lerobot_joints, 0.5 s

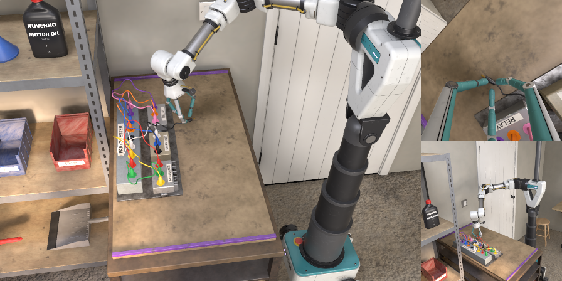R joints 85 43 -114 83 94 -77 18, 553 -341 43, -24 -10 -97, 89 37 -26, 21, tips 0 -17 200, 14 9 200, -14 8 199. Torso joints 545. Base. Camera 682 1005 1229, -12 -71 -70, -99 15 2
{"j1.pos": 85.0, "j2.pos": 42.9, "j3.pos": -113.7, "j4.pos": 83.5, "j5.pos": 94.1, "j6.pos": -77.0, "j7.pos": 17.7, "grip.pos": 12, "thumb_x.pos": 0.0, "thumb_y.pos": -17.0, "thumb_z.pos": 199.6, "index_x.pos": 14.1, "index_y.pos": 8.6, "index_z.pos": 199.8, "middle_x.pos": -14.3, "middle_y.pos": 8.2, "middle_z.pos": 199.4, "t1.pos": 544.6, "forward.pos": 0.0, "left.pos": 0.0, "turn_left.pos": 0.0}

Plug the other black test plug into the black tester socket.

{"j1.pos": 81.8, "j2.pos": 35.2, "j3.pos": -114.8, "j4.pos": 70.9, "j5.pos": 99.3, "j6.pos": -83.2, "j7.pos": 13.7, "grip.pos": 12, "thumb_x.pos": 0.0, "thumb_y.pos": -17.0, "thumb_z.pos": 199.7, "index_x.pos": 14.4, "index_y.pos": 8.9, "index_z.pos": 199.9, "middle_x.pos": -14.3, "middle_y.pos": 8.0, "middle_z.pos": 199.4, "t1.pos": 544.9, "forward.pos": 0.1, "left.pos": 0.0, "turn_left.pos": 0.0}
